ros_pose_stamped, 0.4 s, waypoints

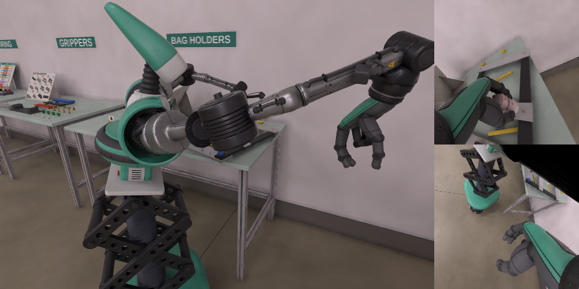R 470 -528 304, 7 -34 -94, -16 93 -34, 44, tips 15 17 124, 24 76 125, 6 77 126, -10 40 66, -22 39 60. L 519 242 144, 0 0 -100, -50 -87 0, 23, tips 15 -26 124, 24 -64 125, 6 -65 125, -10 -43 56, -22 -42 51. Base. Camera 52 -900 545, 25 89 -38, 96 -28 -2
right_pose: {position: {x: 0.4703, y: -0.5282, z: 0.3037}, orientation: {x: -0.084, y: 0.981, z: -0.174, w: 0.019}}
right_gripper: {position: 0.0445}
right_thumb: {thumb_x: 0.0153, thumb_y: 0.0170, thumb_z: 0.1242}
right_index: {index_x: 0.0240, index_y: 0.0763, index_z: 0.1253}
right_middle: {middle_x: 0.0059, middle_y: 0.0767, middle_z: 0.1256}
right_ring: {ring_x: -0.0099, ring_y: 0.0403, ring_z: 0.0663}
right_little: {little_x: -0.0216, little_y: 0.0388, little_z: 0.0597}
left_pose: {position: {x: 0.5187, y: 0.2417, z: 0.1441}, orientation: {x: -0.966, y: 0.259, z: 0.001, w: 0.001}}
left_gripper: {position: 0.0235}
left_thumb: {thumb_x: 0.0152, thumb_y: -0.0262, thumb_z: 0.1243}
left_index: {index_x: 0.0244, index_y: -0.0645, index_z: 0.1255}
left_middle: {middle_x: 0.0061, middle_y: -0.0649, middle_z: 0.1251}
left_ring: {ring_x: -0.0097, ring_y: -0.0429, ring_z: 0.0558}
left_little: {little_x: -0.0220, little_y: -0.0416, little_z: 0.0509}
base: {forward: 0.0000, left: 0.0000, turn_left: 0.000}

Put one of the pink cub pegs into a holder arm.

right_pose: {position: {x: 0.4715, y: -0.5254, z: 0.3046}, orientation: {x: -0.084, y: 0.981, z: -0.176, w: 0.018}}
left_pose: {position: {x: 0.5198, y: 0.2440, z: 0.1429}, orientation: {x: -0.966, y: 0.259, z: 0.001, w: -0.001}}
left_gripper: {position: 0.0088}
left_thumb: {thumb_x: 0.0163, thumb_y: -0.0412, thumb_z: 0.1203}
left_index: {index_x: 0.0230, index_y: -0.0565, index_z: 0.1233}
left_middle: {middle_x: 0.0059, middle_y: -0.0579, middle_z: 0.1222}
left_ring: {ring_x: -0.0098, ring_y: -0.0431, ring_z: 0.0557}
left_little: {little_x: -0.0217, little_y: -0.0416, little_z: 0.0509}
base: {forward: -0.0010, left: -0.0033, turn_left: 0.007}
